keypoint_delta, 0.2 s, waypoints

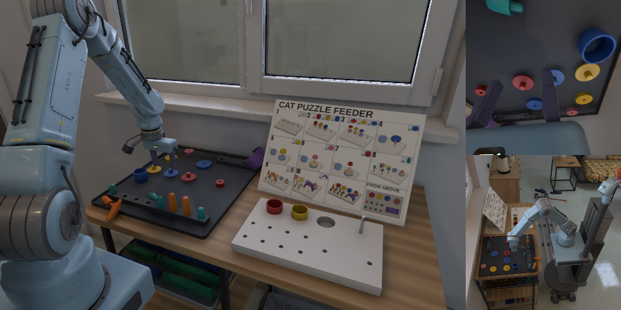R -262 439 863, 1 100 0, -90 1 43, 60. Base. Camera 532, -1 44 90, 100 3 0

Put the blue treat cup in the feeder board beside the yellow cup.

R453502524500500501500500501 B500500500
